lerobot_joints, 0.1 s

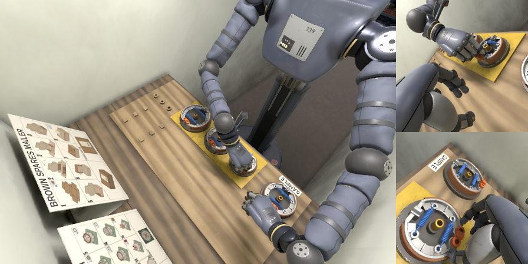R joints 41 6 -62 81 60 -65 -37, 444 124 72, 0 2 -100, -4 100 2, 29, tips 14 16 124, 15 77 125, 6 43 71, -10 41 63, -21 40 57. L joints 55 33 -41 46 98 -103 -113, 565 272 144, 1 -24 -97, 44 87 -21, 31, tips 15 -24 124, 24 -70 125, 7 -70 126, -10 -40 66, -22 -39 60. Torso joints 787. Base. Camera 806 239 800, -39 -40 -83, -75 66 3
{"right_j1.pos": 40.8, "right_j2.pos": 6.1, "right_j3.pos": -61.8, "right_j4.pos": 81.1, "right_j5.pos": 60.4, "right_j6.pos": -65.2, "right_j7.pos": -36.9, "right_grip.pos": 30, "right_thumb_x.pos": 14.3, "right_thumb_y.pos": 16.5, "right_thumb_z.pos": 124.2, "right_index_x.pos": 15.1, "right_index_y.pos": 77.1, "right_index_z.pos": 125.4, "right_middle_x.pos": 6.3, "right_middle_y.pos": 43.3, "right_middle_z.pos": 71.3, "right_ring_x.pos": -9.8, "right_ring_y.pos": 41.4, "right_ring_z.pos": 62.5, "right_little_x.pos": -21.5, "right_little_y.pos": 39.5, "right_little_z.pos": 57.2, "left_j1.pos": 55.1, "left_j2.pos": 32.9, "left_j3.pos": -40.8, "left_j4.pos": 45.8, "left_j5.pos": 98.2, "left_j6.pos": -102.7, "left_j7.pos": -112.8, "left_grip.pos": 33, "left_thumb_x.pos": 15.4, "left_thumb_y.pos": -23.6, "left_thumb_z.pos": 124.3, "left_index_x.pos": 23.7, "left_index_y.pos": -69.7, "left_index_z.pos": 125.3, "left_middle_x.pos": 6.8, "left_middle_y.pos": -70.1, "left_middle_z.pos": 125.7, "left_ring_x.pos": -9.8, "left_ring_y.pos": -40.2, "left_ring_z.pos": 65.8, "left_little_x.pos": -21.6, "left_little_y.pos": -39.1, "left_little_z.pos": 59.7, "t1.pos": 786.6, "forward.pos": 0.0, "left.pos": 0.0, "turn_left.pos": 0.0}

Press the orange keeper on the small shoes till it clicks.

{"right_j1.pos": 40.8, "right_j2.pos": 6.1, "right_j3.pos": -61.8, "right_j4.pos": 81.1, "right_j5.pos": 60.4, "right_j6.pos": -65.2, "right_j7.pos": -37.0, "right_grip.pos": 31, "right_thumb_x.pos": 15.3, "right_thumb_y.pos": 15.4, "right_thumb_z.pos": 124.2, "right_index_x.pos": 15.1, "right_index_y.pos": 77.7, "right_index_z.pos": 125.5, "right_middle_x.pos": 6.3, "right_middle_y.pos": 43.4, "right_middle_z.pos": 73.9, "right_ring_x.pos": -9.8, "right_ring_y.pos": 41.4, "right_ring_z.pos": 64.9, "right_little_x.pos": -21.3, "right_little_y.pos": 39.2, "right_little_z.pos": 58.8, "left_j1.pos": 55.1, "left_j2.pos": 32.9, "left_j3.pos": -40.8, "left_j4.pos": 45.8, "left_j5.pos": 98.2, "left_j6.pos": -102.7, "left_j7.pos": -112.8, "left_grip.pos": 33, "left_thumb_x.pos": 15.5, "left_thumb_y.pos": -23.5, "left_thumb_z.pos": 124.3, "left_index_x.pos": 23.6, "left_index_y.pos": -69.1, "left_index_z.pos": 125.3, "left_middle_x.pos": 6.8, "left_middle_y.pos": -70.2, "left_middle_z.pos": 125.6, "left_ring_x.pos": -9.8, "left_ring_y.pos": -40.2, "left_ring_z.pos": 65.1, "left_little_x.pos": -21.4, "left_little_y.pos": -39.1, "left_little_z.pos": 59.7, "t1.pos": 786.6, "forward.pos": 0.0, "left.pos": 0.0, "turn_left.pos": 0.0}
